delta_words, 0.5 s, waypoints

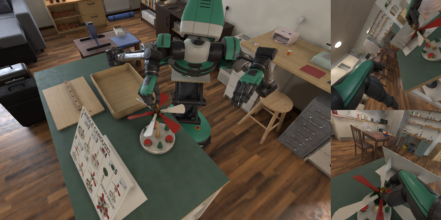R -27 576 541, 30 92 -25, -53 -6 -85, 0, tips 16 37 123, 16 59 125, 7 45 62, -10 43 56, -22 42 51. L 331 524 538, -9 90 -42, 70 35 62, 96, tips 15 12 123, 21 -106 124, 4 -106 125, -13 -107 122, -28 -104 102. Base. Camera 834, 2 74 67, 100 -2 0

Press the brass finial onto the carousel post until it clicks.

R right 1 down 11 near 1 tipaway 1 close 1t504529486i506470485m500500500r500500500l501499501 L near 1 tipaway 0i500500500m500500500 B500500500
